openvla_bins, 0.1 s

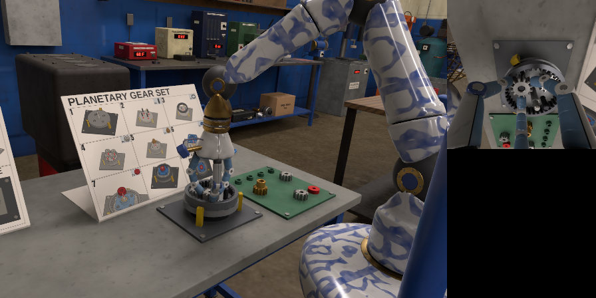R -29 98 839, -9 94 32, -22 -33 92, 34, tips 0 -25 146, 21 13 146, -22 12 146. Base. Camera 444, 7 -94 -33

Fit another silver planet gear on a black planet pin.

128 126 127 128 128 128 64 128 128 128 128 129 128 128 129 128 128 128 128
